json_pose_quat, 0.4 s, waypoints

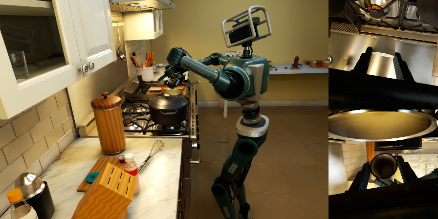R 558 -55 1110, -14 93 -33, -96 -21 -17, 57. L 563 82 1191, 81 12 -58, -15 99 -2, 46. Base. Camera -240 1334 1565, 50 -78 -38, -86 -51 -6
{"right": {"position": [0.558, -0.055, 1.110], "rotation": [0.417, -0.665, 0.470, 0.404], "gripper": 0.057}, "left": {"position": [0.563, 0.082, 1.191], "rotation": [0.460, -0.072, 0.885, 0.028], "gripper": 0.046}, "base": [0.000, 0.000, 0.000]}

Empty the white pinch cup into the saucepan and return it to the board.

{"right": {"rotation": [0.439, -0.697, 0.425, 0.375], "gripper": 0.052}, "left": {"gripper": 0.041}}
